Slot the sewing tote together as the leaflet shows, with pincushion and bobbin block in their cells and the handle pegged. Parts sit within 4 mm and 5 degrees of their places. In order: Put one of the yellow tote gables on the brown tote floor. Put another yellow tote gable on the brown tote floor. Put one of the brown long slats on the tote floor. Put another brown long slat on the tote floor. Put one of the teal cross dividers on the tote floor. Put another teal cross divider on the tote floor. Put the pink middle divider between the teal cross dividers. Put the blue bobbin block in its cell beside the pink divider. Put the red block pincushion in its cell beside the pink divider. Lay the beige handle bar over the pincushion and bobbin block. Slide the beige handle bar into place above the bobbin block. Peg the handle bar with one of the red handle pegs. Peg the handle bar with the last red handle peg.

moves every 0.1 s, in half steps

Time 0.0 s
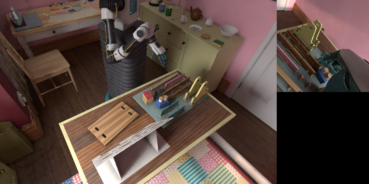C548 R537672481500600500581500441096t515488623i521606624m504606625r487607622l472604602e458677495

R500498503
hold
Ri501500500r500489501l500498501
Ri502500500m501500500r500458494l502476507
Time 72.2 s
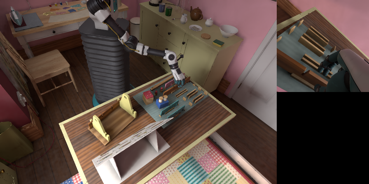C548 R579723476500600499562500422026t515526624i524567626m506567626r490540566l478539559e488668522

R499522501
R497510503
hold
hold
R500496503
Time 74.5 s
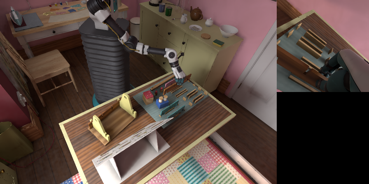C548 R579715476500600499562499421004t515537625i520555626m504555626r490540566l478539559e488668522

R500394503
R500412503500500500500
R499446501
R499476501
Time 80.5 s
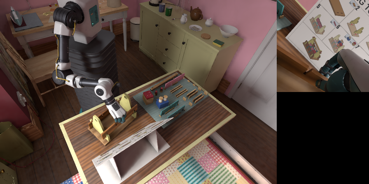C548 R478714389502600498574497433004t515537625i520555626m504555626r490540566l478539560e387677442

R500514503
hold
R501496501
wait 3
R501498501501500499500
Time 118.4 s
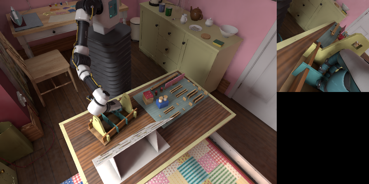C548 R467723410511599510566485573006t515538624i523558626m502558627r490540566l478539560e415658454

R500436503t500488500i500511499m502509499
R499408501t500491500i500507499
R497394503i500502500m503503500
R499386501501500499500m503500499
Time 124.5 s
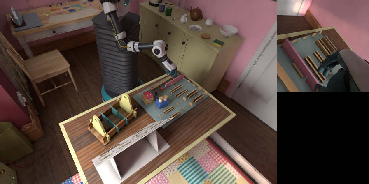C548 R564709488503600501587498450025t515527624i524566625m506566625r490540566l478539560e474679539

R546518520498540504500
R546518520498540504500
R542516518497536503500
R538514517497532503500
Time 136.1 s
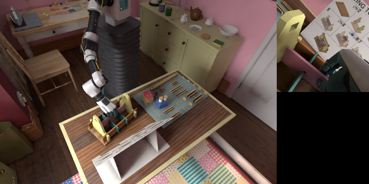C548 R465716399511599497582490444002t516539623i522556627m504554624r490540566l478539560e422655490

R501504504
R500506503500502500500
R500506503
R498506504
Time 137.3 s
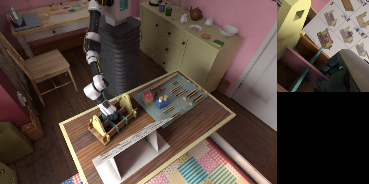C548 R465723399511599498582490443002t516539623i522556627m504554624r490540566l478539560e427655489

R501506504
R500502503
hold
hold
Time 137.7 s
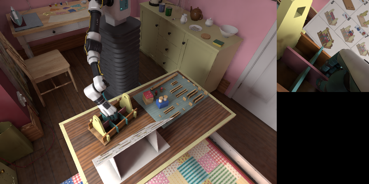C548 R465724399511599497582490443002t516539623i522556627m504554624r490540566l478539560e428654488

R500498506
hold
Rt498500501i500497499m500500501
R498496504t499500500i500499499
Rt500499500i500501500m500501500
R500494506t501498499i499504500m500503499
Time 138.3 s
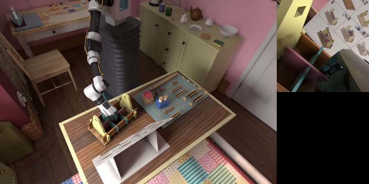C548 R465724399511599497582490443004t515537624i522557626m504555625r490540566l478539560e428654488

R500486506t500496499i499505500m499505499
R500458503t500483500i500518499m500517500
R498428504t500483501i501517499m501518501
R501398504t500487501i502512499m502513501
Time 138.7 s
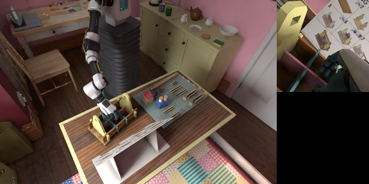C548 R465718399510599497582490443034t515523624i521573626m504571625r490540566l478539560e423655489

R504384507
R517380512500502500500m501502500
R536386521501506501500i501500500m501501500
R565410534503512503500
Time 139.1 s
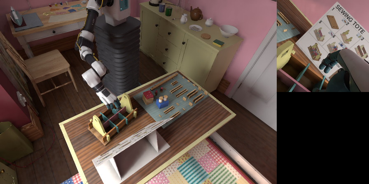C548 R467698400510599497581490442044t515518624i523577625m506576625r490540566l478539560e414653490

R586434542503516503500
R605456550503518503500
R609468551503518503500
R612474554503518503500
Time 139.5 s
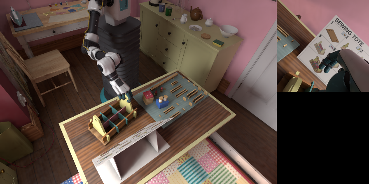C548 R487685410507600498573493432044t515518624i524577625m506576625r490540566l478539560e425659493

R610478553501518504500
R609488554501518504500
R609502554501518504500
R609518554501518504500
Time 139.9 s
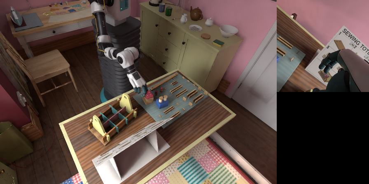C548 R509684420505600498564496424044t515518624i524577625m506576625r490540566l478539560e449666500

R607528553501518504500
R603538551501518504500
R600542551500518503500
R600546551500518503500
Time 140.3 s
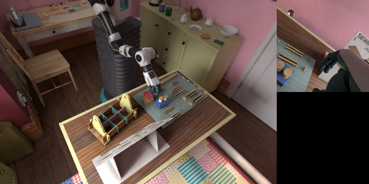C548 R530691429502600500554498416044t515518624i524577625m506576625r490540566l478539560e470666511

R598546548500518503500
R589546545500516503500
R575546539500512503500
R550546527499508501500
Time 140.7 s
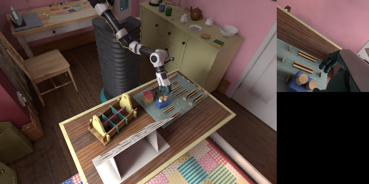C548 R548701438500600500545500411044t515518624i524577625m506576625r490540566l478539560e483661519

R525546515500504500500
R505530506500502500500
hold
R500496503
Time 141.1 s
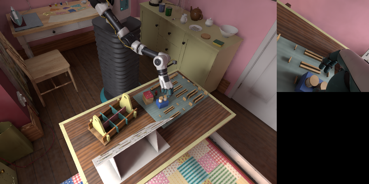C548 R551708439499600500543500410044t515518624i524577625m506576625r490540566l478539560e485659519

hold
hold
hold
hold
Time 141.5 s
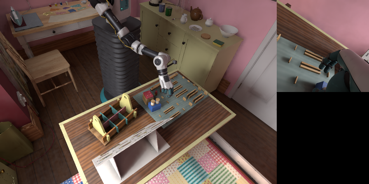C548 R551708439500600500543500410044t515518624i524577625m506576625r490540566l478539560e485659520

R479496492
R460494480
R446494474500498500500
R447494473
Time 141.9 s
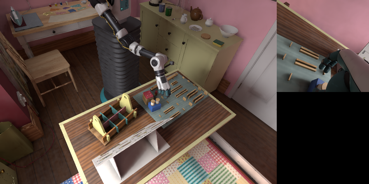C548 R545707436500600500543500410044t515518624i524577625m506576625r490540566l478539560e481662518

R455496479
R465496483
R479496492
hold
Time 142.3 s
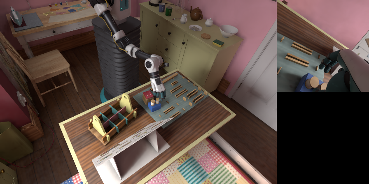C548 R537707432500600500544500410044t515518624i524577625m506576625r490540566l478539560e476665516

hold
R500496503499500499500
hold
hold
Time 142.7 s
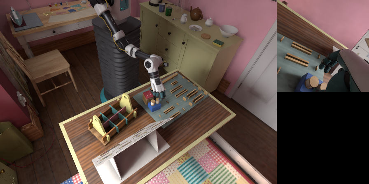C548 R537707432500600500544500410044t515518624i524577625m506576625r490540566l478539560e476665516

hold
R500512503
R500530503
R500542503500500503500
R501540501
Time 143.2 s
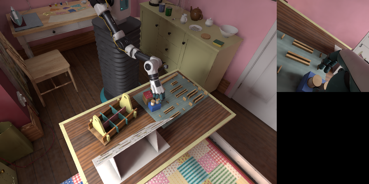C548 R537713432500600500544500410044t515518624i524577625m506576625r490540566l478539560e476665516

R501530501
R500522503
R498512504
hold
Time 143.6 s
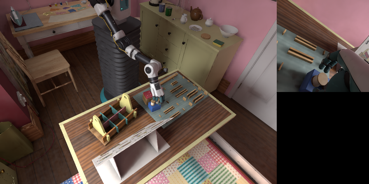C548 R537718432499600500544500410044t515518624i524577625m506576625r490540566l478539560e476665516

hold
hold
Rt501507500i497493500m498493500
Rt501512500i498490500m498489500
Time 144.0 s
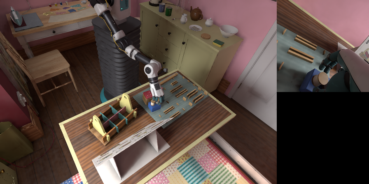C548 R537719432499600500544500410036t516522624i522572625m505572625r490540566l478539560e476665516

Ri498490500m498489500
Ri499493500
Rt500503500i500496500m500497500
Rt500505500i500495500m500496499
Rt500508499i500494499m501495499
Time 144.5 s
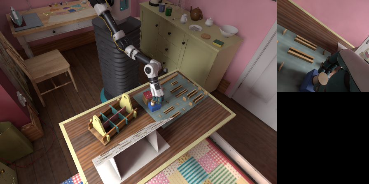C548 R537718432499600500544500410022t516528625i521565626m504564626r490540566l478539560e476665516

Rt500510498i500493498m501494498
Rt500512497i500492498m501493498
Rt500514496i499492497m500493497
Rt500515495m499493496
hold
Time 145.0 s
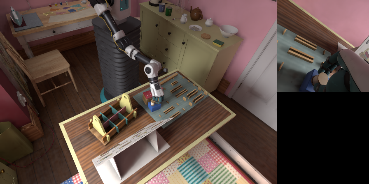C548 R537719432499600500544500410021t516528625i521564625m504563625r490540566l478539560e476665516

hold
R499476501
R499456501
R501442501
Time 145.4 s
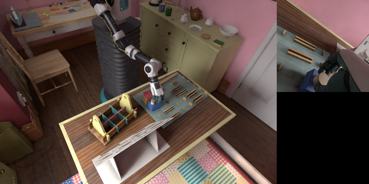C548 R537715432499600500544500410020t516528624i521564625m503563625r490540566l478539560e476665516

R500446503
R500462503
R500482503
hold
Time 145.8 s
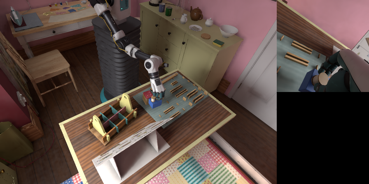C548 R537709432499600500544500410020t516528624i521564625m503563625r490540566l478539560e476665516

hold
R499464501
R494436497500498500500
R475424471499494499500
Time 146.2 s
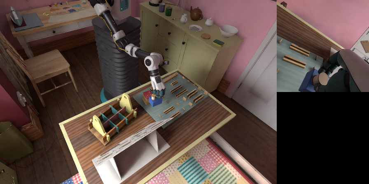C548 R536701431499600500545500411020t516528624i521564625m503563625r490540566l478539560e476664516

R452440443500490500500
R433458417500486500500
R430476412501484501500
R425486414500484503500
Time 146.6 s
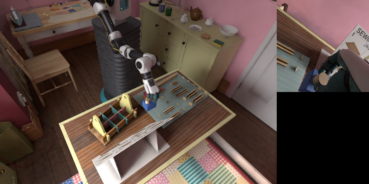C548 R524695415499600500553501415020t516528624i521564625m503563625r490540566l478539560e470660504

R422486420499484501500
R410486431497482500500
R401486445499482499500
R391486463500482500500
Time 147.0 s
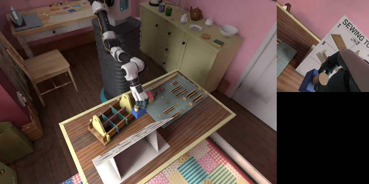C548 R508693402499600499562500421020t516528624i521564625m503563625r490540566l478539560e459654493

R386488475499484501500
R387490485499484501500
R389492490499484501500
R401502491500486500500
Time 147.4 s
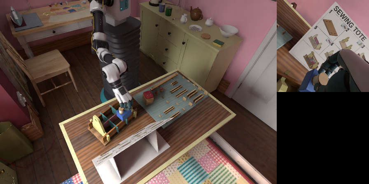C548 R483692398498600498571500430020t516528624i521564625m503563625r490540566l478539560e440655489

R420518493501490501500
R453532497501494501500
R482538501
R498524504
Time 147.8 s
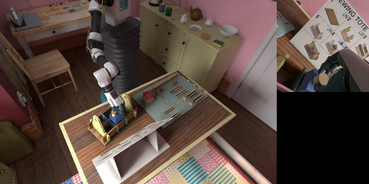C548 R475699397498600499574501433020t516528624i521564625m503563625r490540566l478539560e432654488

R501508504
hold
hold
hold
R498498507497502500500
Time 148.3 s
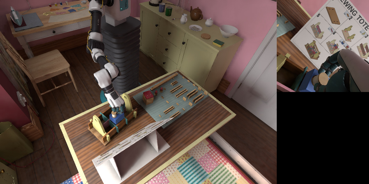C548 R475700397497600499574501433020t516528624i521564625m503563625r490540566l478539560e432655488

R497502508496502498500
R495502510
R497496506497500500500
hold
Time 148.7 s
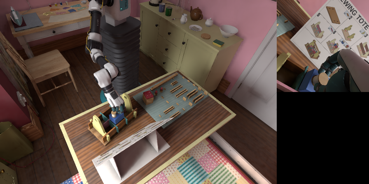C548 R474701398498600497573499432020t516528624i521564625m503563625r490540566l478539560e429656490

hold
R501496504
hold
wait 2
R500494503501500499500
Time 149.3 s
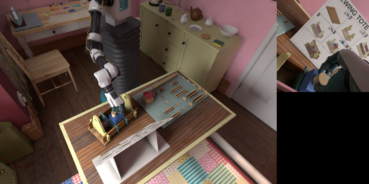C548 R474701398498600496573499432020t516528624i521564625m503563625r490540566l478539560e429657490

R496492498506500495500
R493492496510500490500
R493496496
R497500500
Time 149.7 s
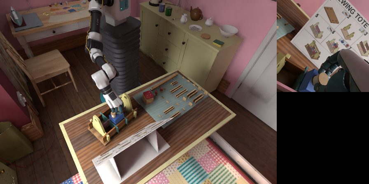C548 R474700397502600501573499432020t516528624i521564625m503563625r490540566l478539560e430654488

R499500501
R499500501500500500500
R500500503499500501500
R501502507497500503500
